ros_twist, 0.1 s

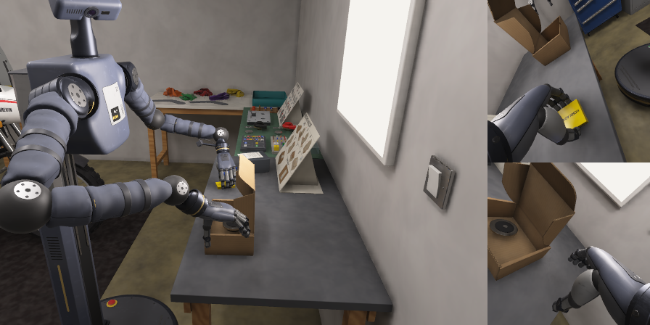R 478 -249 940, 16 7 -98, 90 41 18, 88, tips 15 -5 124, 21 98 125, 4 98 125, -13 99 122, -28 98 106. L 429 361 816, 0 0 -100, -27 96 0, 51, tips 16 -15 124, 21 -80 125, 4 -81 125, -13 -80 121, -27 -79 109. Base. Camera 527 -1066 1487, 0 93 -37, 100 1 2

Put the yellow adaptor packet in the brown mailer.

right_twist: {linear: {x: 0.000, y: 0.000, z: 0.000}, angular: {x: 0.00, y: 0.00, z: 0.00}}
right_gripper: {position: 0.089}
right_thumb: {thumb_x: 0.000, thumb_y: 0.000, thumb_z: 0.000}
right_index: {index_x: 0.000, index_y: 0.000, index_z: 0.000}
right_middle: {middle_x: 0.000, middle_y: 0.000, middle_z: 0.000}
right_ring: {ring_x: 0.000, ring_y: 0.000, ring_z: 0.000}
right_little: {little_x: 0.000, little_y: 0.000, little_z: 0.000}
left_twist: {linear: {x: 0.001, y: 0.000, z: 0.049}, angular: {x: 0.00, y: 0.00, z: 0.00}}
left_gripper: {position: 0.036}
left_thumb: {thumb_x: 0.000, thumb_y: 0.000, thumb_z: 0.000}
left_index: {index_x: 0.000, index_y: 0.000, index_z: 0.000}
left_middle: {middle_x: 0.000, middle_y: 0.000, middle_z: 0.000}
left_ring: {ring_x: 0.000, ring_y: 0.000, ring_z: 0.000}
left_little: {little_x: 0.000, little_y: 0.000, little_z: 0.000}
cmd_vel: {linear: {x: 0.000, y: 0.000}, angular: {z: 0.00}}
